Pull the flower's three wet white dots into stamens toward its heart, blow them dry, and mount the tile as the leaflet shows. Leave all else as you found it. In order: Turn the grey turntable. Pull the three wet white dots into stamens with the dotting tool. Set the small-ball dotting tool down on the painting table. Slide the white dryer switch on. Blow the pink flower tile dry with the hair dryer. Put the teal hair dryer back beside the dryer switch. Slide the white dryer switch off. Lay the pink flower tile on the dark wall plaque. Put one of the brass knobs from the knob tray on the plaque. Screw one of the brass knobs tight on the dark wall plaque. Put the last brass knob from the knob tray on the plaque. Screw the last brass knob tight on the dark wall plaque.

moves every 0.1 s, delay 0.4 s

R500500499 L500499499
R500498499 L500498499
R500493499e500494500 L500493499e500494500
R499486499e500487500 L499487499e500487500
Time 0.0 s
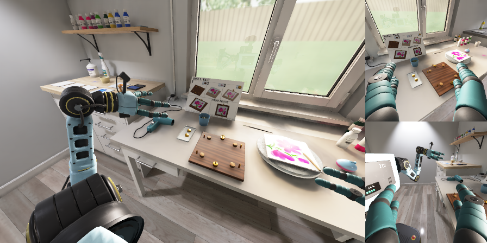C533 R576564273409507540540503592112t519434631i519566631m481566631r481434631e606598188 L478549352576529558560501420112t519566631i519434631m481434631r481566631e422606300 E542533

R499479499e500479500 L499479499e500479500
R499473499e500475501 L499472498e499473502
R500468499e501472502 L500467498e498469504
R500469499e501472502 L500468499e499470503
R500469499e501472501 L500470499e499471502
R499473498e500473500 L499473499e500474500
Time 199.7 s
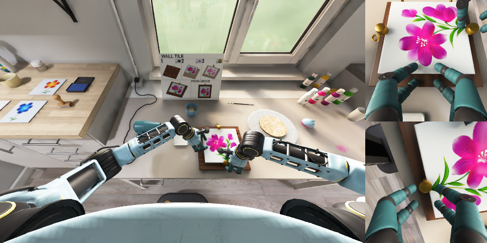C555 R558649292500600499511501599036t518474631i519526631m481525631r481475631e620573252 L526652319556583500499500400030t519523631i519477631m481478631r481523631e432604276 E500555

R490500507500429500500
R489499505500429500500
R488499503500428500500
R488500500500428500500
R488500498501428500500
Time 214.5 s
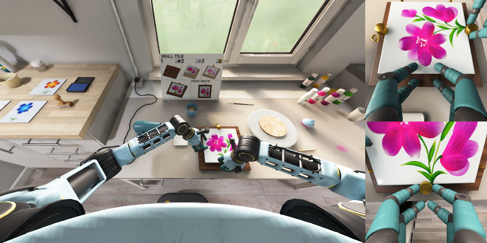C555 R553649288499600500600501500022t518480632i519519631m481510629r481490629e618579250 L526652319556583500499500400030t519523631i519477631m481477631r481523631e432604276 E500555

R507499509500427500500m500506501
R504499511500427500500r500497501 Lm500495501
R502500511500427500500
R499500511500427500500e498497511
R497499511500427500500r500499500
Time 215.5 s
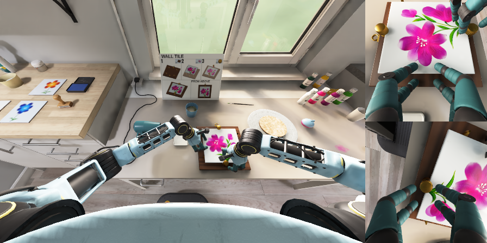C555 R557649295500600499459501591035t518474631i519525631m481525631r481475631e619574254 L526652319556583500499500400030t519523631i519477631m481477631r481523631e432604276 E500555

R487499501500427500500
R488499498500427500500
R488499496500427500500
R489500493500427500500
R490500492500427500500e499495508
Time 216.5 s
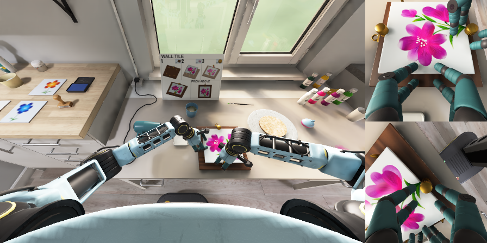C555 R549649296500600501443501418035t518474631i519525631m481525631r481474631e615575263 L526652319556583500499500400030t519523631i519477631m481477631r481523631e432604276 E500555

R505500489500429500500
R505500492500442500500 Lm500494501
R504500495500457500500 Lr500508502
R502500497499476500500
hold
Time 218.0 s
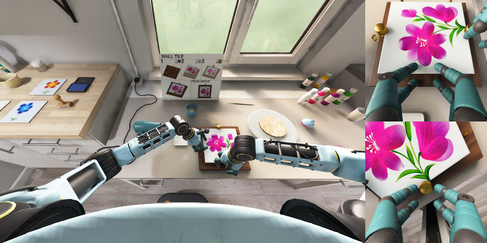C555 R550649289499600501581501441025t518479631i519521631m481521631r481479631e618570262 L526652319556583500499500400030t519523631i519477631m481477631r481523631e432604276 E500555

Rt500504499i500495498m500496498r500504498 Lm500496501r500509502
Rt500509498i500489496m500491496r500509496
Rt500511496i500484493m500487494r500513494
hold
R498500500500505500500t500510497i500483494m500492497r500508497
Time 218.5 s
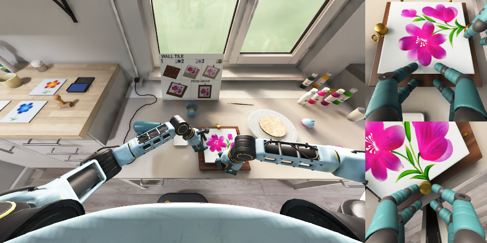C555 R550649289499600501580501441023t519479631i519518631m481515631r481485631e618570262 L526652319556583500499500400030t519523631i519477631m481477631r481523631e432604276 E500555

R497500501500514500500m500495498r500505498
R496500503500530500500
R494500505500548500500
R494500508500562500500
R495500510500569500500e494507506 Lr500509501
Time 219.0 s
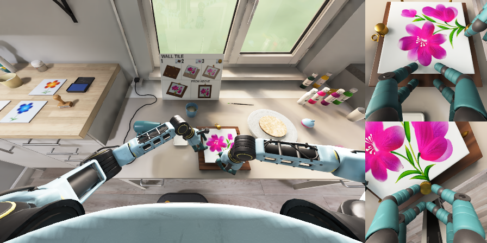C555 R550649289499600501579501438019t519482630i519517631m481506627r481494627e618570262 L526652319556583500499500400030t519523631i519477631m481477631r481523631e432604276 E500555

R497500511500571500500
R499500512500571500500
R502500512500572500500
R504500511500572500500
R506500510500572500500
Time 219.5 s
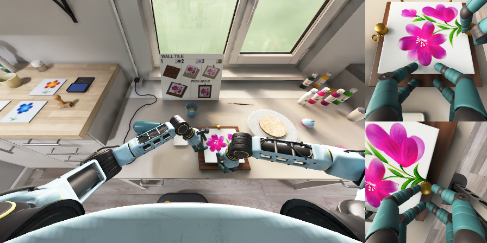C555 R548649292500600501516501401019t519482630i519517631m481506627r481494627e616572263 L526652319556583500499500400030t519523631i519477631m481477631r481523631e432604276 E500555

R508500508500572500500
R510500506500572500500
R511500504500571499500 Lr500508502
R512500502500571499500
R512500500500571499500
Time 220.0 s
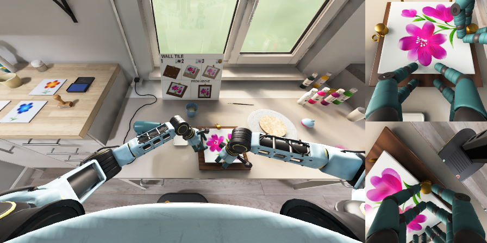C555 R548650299500600500423500436019t519483630i519518631m481506627r481494627e614576265 L525653321556583500499500400030t519523631i519477631m481477631r481523631e431605279 E500555

R512500497501572499500
R511500495501572499500e507495489
R510500493501572499500
R508500491500572500500
R506500489500572500500
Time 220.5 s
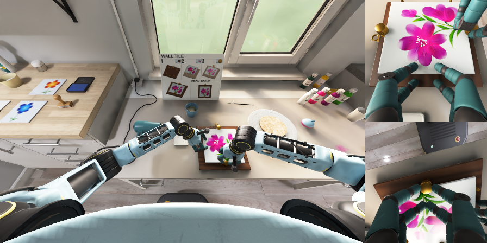C555 R554649297500600499406501533019t519483630i519517631m481506627r481494627e617575259 L526652319556583500499500400030t519523631i519477631m481477631r481523631e432604276 E500555

R504500488500572500500
R501501488500572499500 Lr500508503
R499501488500572499500
R497500488500572499500
R494500489500571500500 Lr500508502
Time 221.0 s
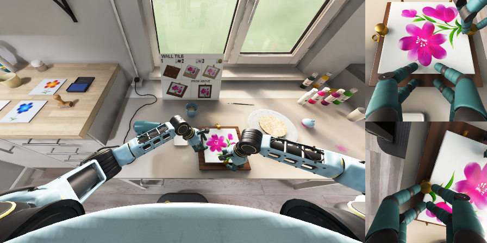C555 R557649294500600499481501598019t519483630i519517631m481506627r481494627e619574254 L526652319556583500499500400030t519523631i519477631m481477631r481523631e432604276 E500555

R492501491500571500500e498507497
R490501494500571500500
R490500496500565500500
R492500497500552500500 Lm500497501
R494500498499535500500
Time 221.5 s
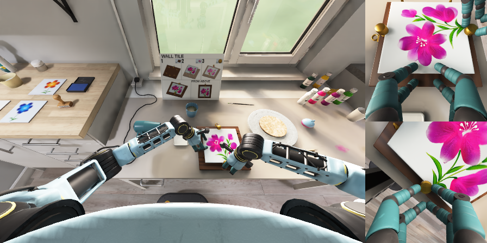C555 R556649289499600500575501566018t519483630i519517631m481506627r481494627e620575251 L526652319556583499499500400030t519523631i519477631m481476631r481523632e432604276 E500555

Ri500482492
R499500499500507499500
Ri500483493 Lr500508501
R499500499500500500500
hold
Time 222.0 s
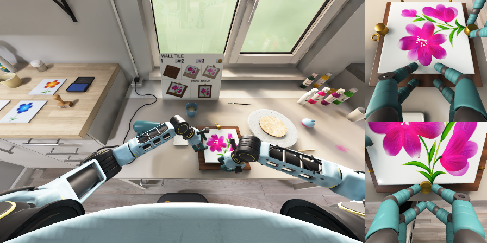C555 R553649288499600500600501495018t519483630i519517631m481506627r481494627e618579250 L526651319556583499499500400030t519523631i519477631m481476631r481523632e432603276 E500555

Lr500507501
hold
R500500499500499500500t500507498i500487495m500496499r500504499
R500500499500495500500t500502500i500496499m500499500r500501500
R502500499500487500500t500499500i500501500m500501500r500499500 Lr500506502
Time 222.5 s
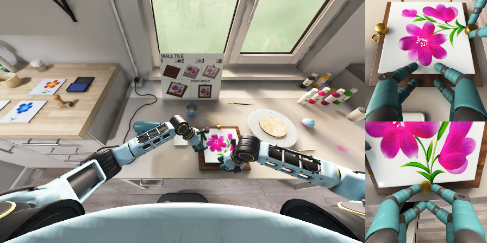C555 R552649288499600500600501491018t519482630i519517631m481506627r481494627e617580250 L526652319556583500499500400030t519523631i519477631m481477631r481524631e432603276 E500555

R504499500500468499500t500497500i500503500m500503500r500497500
R508499501500449499500t500495500i500505500m500505500r500495500
R510499503500435500500t500492500i500508500m500513502r500487502 Lm500497501
R510499505500429500500t500495500i500506500m500514503r500486503
R509499507500427500500t500498500m500512503r500488503
R507499509500427500500i500501500
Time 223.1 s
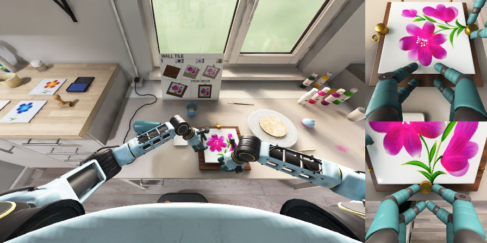C555 R553649288499600500600501505023t519480631i519519631m481508627r481492628e618579250 L526652319556583500499500400030t519523631i519477631m481477631r481524631e432604276 E500555

R505500510500427500500m500504501r500496501
R502500511500427500500e499495510
R500500511500427500500m500502500r500498500
R497499512500427500500
R495499511500427500500 Lm500498501
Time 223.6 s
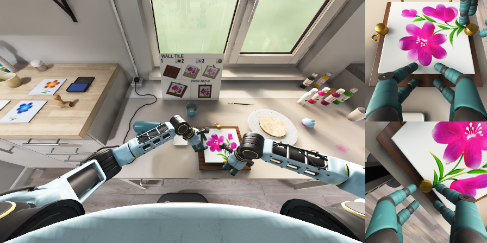C555 R557648290500600500551500586036t519474631i519526631m481523631r481477631e620575251 L526652319556583500499500400030t519523631i519477631m481477631r481523631e432604276 E500555

R492500510500427500500 Lr500506502
R490500508500427500500
R489500506500427500500
R488499503500427500500
R488499501500427500500 Lm500498500
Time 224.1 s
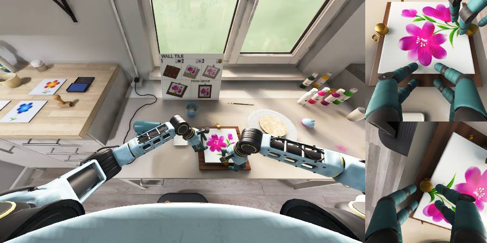C555 R557648295500600499451501587035t519474631i519526631m481525631r481475631e619574255 L526652319556583500499500400030t519523631i519477631m481477631r481523631e432604276 E500555

R488499498500427500500
R488500496500427500500e496497511 Lr500505501
R489500494500427500500
R490500492500427500500
R492500490500427500500
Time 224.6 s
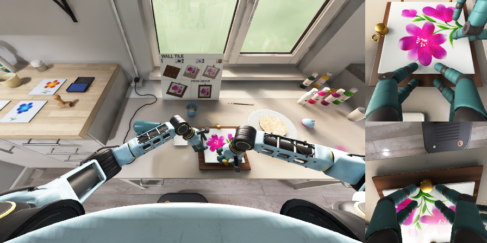C555 R553648298500600500400500500035t519474631i519526631m481525631r481474631e616575260 L526652319556583500499500400030t519523631i519477631m481477631r481523631e432604276 E500555

R495500488500427500500 Lm500499501
R498499488500427500500
R500499487500427500500
R503500489500427500500
R505501489500430500500
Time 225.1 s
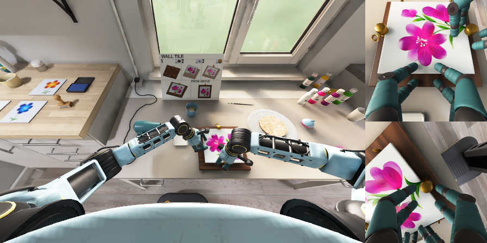C555 R549649295500600501451501413035t519474631i519526631m481525631r481474631e615574263 L526652319556583500499500400030t519523631i519477631m481476631r481523631e432604276 E500555

R505501492500442500500
R504500494500458500500 Lm500499501
R502500497500476500500
hold
hold
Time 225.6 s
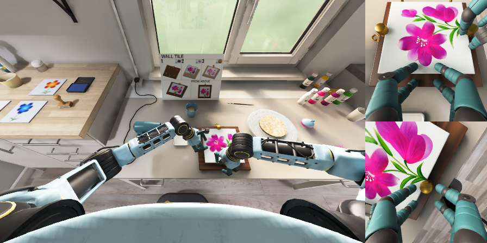C555 R549649290500600501551501414035t519474631i519526631m481525631r481474631e617571263 L526652319556583500499500400030t519523631i519477631m481477631r481523631e432604276 E500555

hold
hold
R499500500500500500500t500511500i500489500m500489500r500511500
Rt500503499i500495498m500496499r500504499 Lr500504502
Rt500503500i500496500m500497500r500503500 Lm500500501
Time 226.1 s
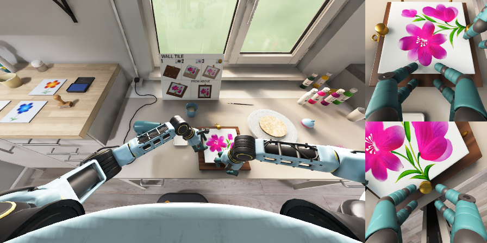C555 R550649289499600501580501440035t519474631i519526631m481525631r481474631e618570262 L526652319556583500499500400030t519523631i519477631m481477631r481524631e432604276 E500555

Rt500504500i500495500m500496500r500505500
Rt500504501i500496501m500497501r500504501
Rt500504500i500498500m500496500r500504500
Rt500502499i500496498m500499499
Rt500506498i500490496m500493497r500507497
Rt500509496i500484494m500488495r500513495
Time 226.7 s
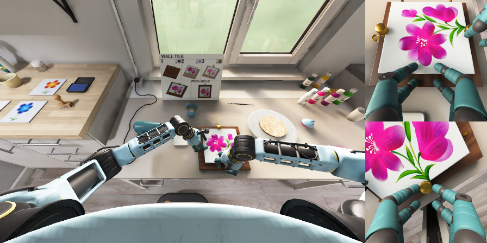C555 R550649289499600501580501440022t519481631i519519631m481519631r481482631e618570262 L526652319556583500499500400030t519523631i519477631m481477631r481523631e432604276 E500555

Rt500511496i500482493m500487495r500514494 Lr500504501
R499500500500505500500t500511496m500490496
R498500501500514500500r500505498
R496501503500529500500m500495498
R495501505500546500500 Lm500500499
R494500508500558500500e495507506
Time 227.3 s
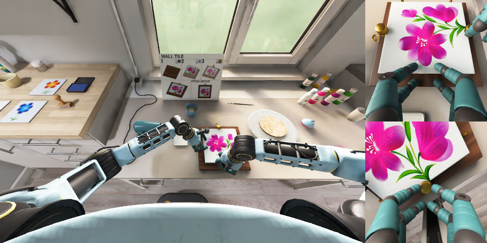C555 R550649289499600501580501440018t519483630i519517631m481508627r481494627e618570262 L526652319556583500499500400030t519523631i519477631m481477631r481523631e432604276 E500555

R495500509500565500500e495507505
R497500510500567500500e496506504 Lm500501500r500504501
R499500511500567500500
R501501511500567500500
R503501510500567500500
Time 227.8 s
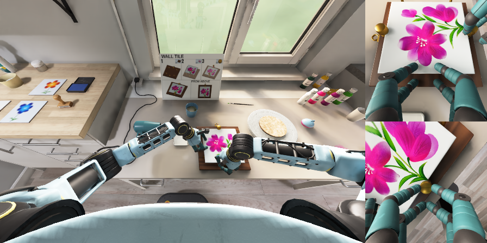C555 R549649291500600501546501411018t519483630i519517631m481507627r481494627e616572263 L526652319556583500499500400030t519523631i519477631m481476631r481523631e432604276 E500555

R506500509500567500500 Lm500501501
R507500508501567500500
R509500507501567500500
R510500505501567500500
R511500503500567500500 Lr500503502
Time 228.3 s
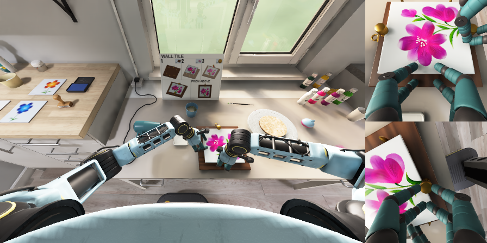C555 R549649295500600500453500412018t519483630i519517631m481507627r481494627e615574264 L526652319556583500499500400030t519523631i519477631m481476631r481523631e432604276 E500555

R511500500500567500500
R510500498500563499500
R508501497500555499500 Lm500502500
R507501497500548500500
R506500496500544500500e504496494
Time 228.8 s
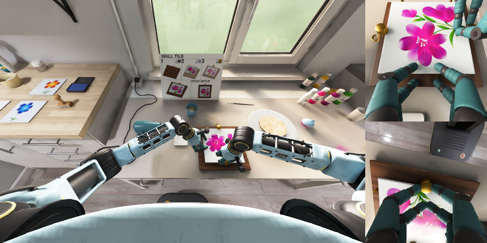C555 R552649297500600500401500489018t519483630i519517631m481507627r481494627e616575260 L526652319556583500499500400030t519523631i519477631m481477631r481523631e432604276 E500555

R505500495500542500500e504495495
R505500495500542499500
R504500494500542499500
R504500494500542500500 Lr500503501
R503500493500542500500
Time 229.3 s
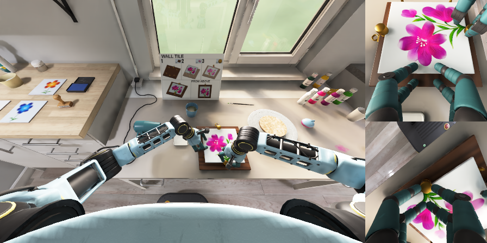C555 R556649296500600499423501563018t519483630i519517631m481507627r481494627e618575257 L526652319556583500499500400030t519523631i519477631m481476631r481523631e432604276 E500555

R502500493500542500500
R501500493500542500500
R500501493500542499500
R499501493500540499500
R498500494500537500500
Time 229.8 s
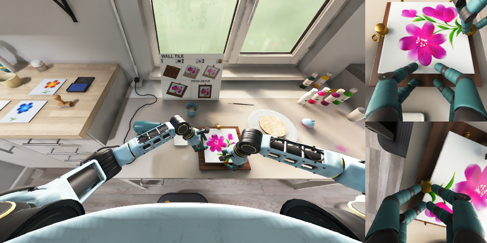C555 R557649294500600499473501596018t519483630i519517631m481507627r481494627e619574254 L526652319556583500499500400030t519523631i519477631m481477631r481523631e432604276 E500555

R499500495500528500500
R499500497500517500500
Lm500502500
Lr500503500
hold
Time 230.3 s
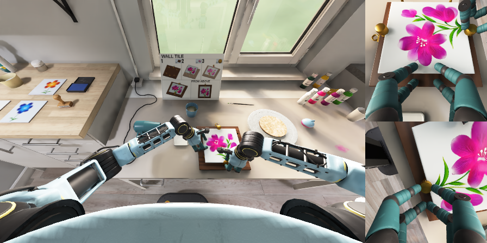C555 R557649291500600500531501595017t519483630i519517631m481507627r481494627e620574252 L526652319556583500499500400030t519523631i519477631m481477631r481523631e432604276 E500555

Lm500502499
R500501500500499500500t500508498i500487496m500497499r500504499
R500500501500495500500t500503500i500496499m500499500r500501500 Lm500502500r500502501
R501500501500488500500t500499500i500501500m500501500r500499500
R501500503500475500500t500497500i500503500m500503500r500497500
R501500506500461500500t500495499i500505500m500505500r500495500
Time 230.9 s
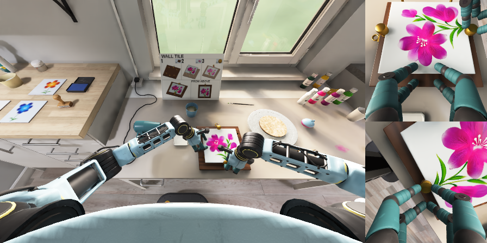C555 R557649291500600500544501590017t518483630i519517631m481507627r481494627e620575251 L526652319556583500499500400030t519523631i519477631m481477631r481524631e432604276 E500555

R500500508500451500500t500492500i500508500m500512502r500486502
R499501508500448500500t500495500i500506500m500513503r500486503 Lr500501502
R499501507500455500500m500512503r500488502
R498501505500464500500i500501500r500492502
R498500503500478500500m500505501
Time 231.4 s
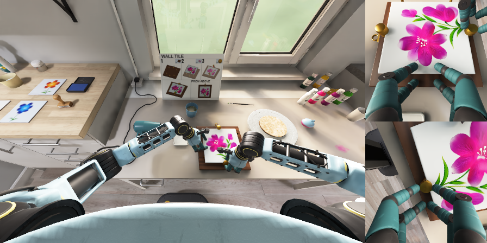C555 R557649292500600500522501598024t518480631i519520631m481510627r481491628e620574252 L526652319556583500499500400030t519523631i519477631m481477631r481524631e432604276 E500555

hold
hold
hold
Lm500503500
Lr500502501
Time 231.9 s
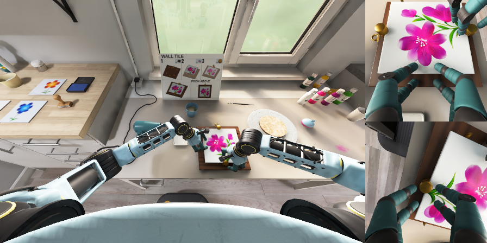C555 R557649295500600499462501593035t518475631i519526631m481524631r481476631e619575254 L526652319556583500499500400030t519523631i519477631m481477631r481523631e432604276 E500555

Rt500511500i500488500m500489500r500512500
R500500499
Rt500511500i500488500m500489500r500511500
R500501499t500504498i500492497m500493497r500508497
R500501499500504500500t500512494i500479490m500484492r500517491
R500501498500511499500t500518490i500470483m500476486r500524485
R501500496500520499500t500518491i500470483
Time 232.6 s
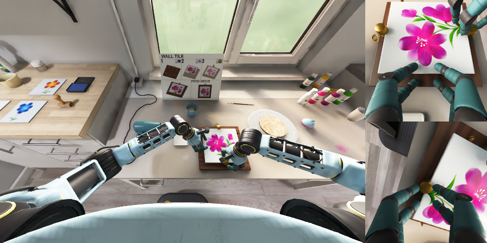C555 R557649295500600499460501592021t518482631i519519631m481518631r481482631e619575254 L526652319556583500499500400030t519523631i519477631m481477631r481523631e432604276 E500555

R501500495500528500500t500519491i500470483e502497498
R501500494500534500500i500469483r500516490 Lm500502500
R500500494500537500500t501517492
R500500494500538500500
R499500494500538500500
